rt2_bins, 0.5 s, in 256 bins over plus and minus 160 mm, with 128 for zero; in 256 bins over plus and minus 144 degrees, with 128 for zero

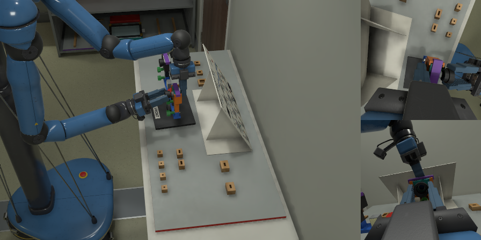R 525 -88 225, 95 7 30, 8 -100 0, 34. L 602 -85 230, 2 -20 -98, -100 -8 -1, 0. Base. Camera 422 -1391 1348, 9 71 -70, 99 -12 0

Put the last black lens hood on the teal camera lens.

0 136 128 128 128 128 128 191 125 128 127 128 128 128 255 128 128 128
